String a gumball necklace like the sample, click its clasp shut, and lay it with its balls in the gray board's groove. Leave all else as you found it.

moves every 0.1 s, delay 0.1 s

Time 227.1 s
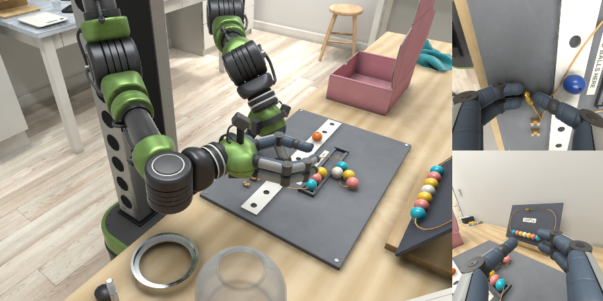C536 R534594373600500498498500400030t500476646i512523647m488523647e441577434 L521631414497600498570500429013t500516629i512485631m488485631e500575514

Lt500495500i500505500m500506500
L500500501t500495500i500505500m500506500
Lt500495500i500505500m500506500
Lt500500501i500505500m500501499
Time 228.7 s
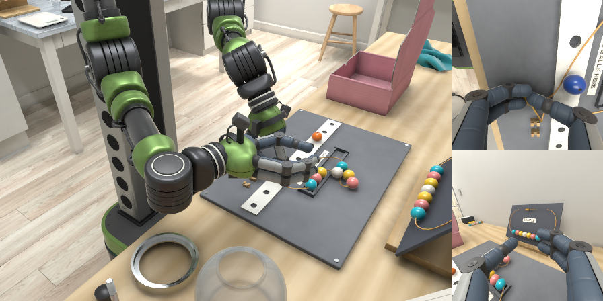C536 R534594373600500498498500400030t500476646i512523647m488523647e441577434 L521631414497600498570500429000t500507628i512497628m488491632e500575514

L500499503
L500499505
L501499508500502500500
L502499508500505500500
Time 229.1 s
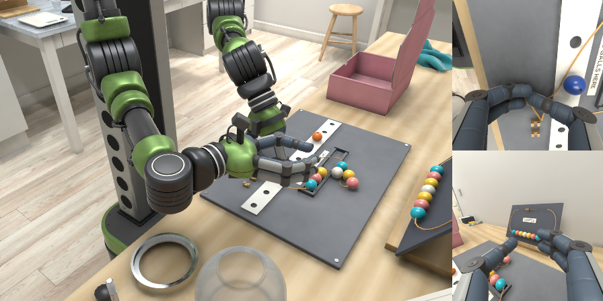C536 R534594373600500498498500400030t500476646i512523647m488523647e441577434 L521631414497600498570500429000t500507628i512497628m488491632e500575514

L503499505500509500500
L505499502500514500500
L506499499500517500500
L507499498499519500500t500496498m500510494
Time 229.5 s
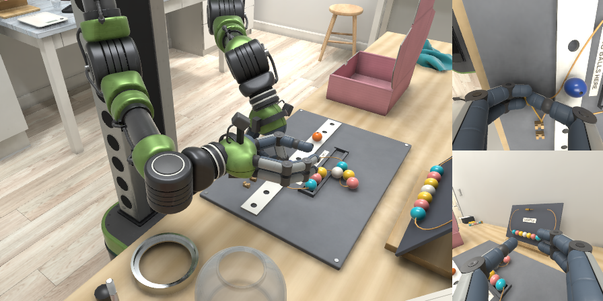C536 R534594373600500498498500400030t500476646i512523647m488523647e441577434 L522631416497600498564500423000t500507628i512497628m488491632e500576516

L506499498499519500500
L506499499499517500500
L505499499500514500500
L504499499500510500500
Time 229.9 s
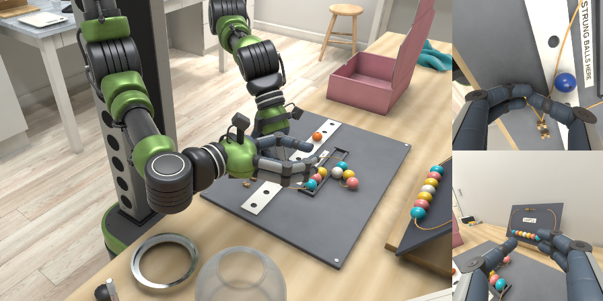C536 R534594373600500498498500400030t500476646i512523647m488523647e441577434 L524631415497600498546500411000t500507628i512497628m488491632e502576517

L502499500500506500500
hold
hold
hold
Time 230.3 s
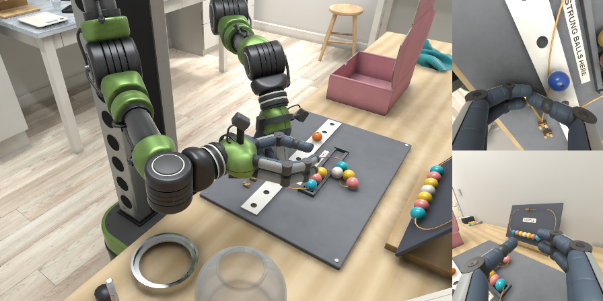C536 R534594373600500498498500400030t500476646i512523647m488523647e441577434 L525631414497600499538500407000t500507628i512497628m488491632e503576516

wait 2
L500500501t500498499m500505497
Lt500501500i500501500m500501500
Lt500502500i500498500m500498500
Lt500503500i500497500m500497500
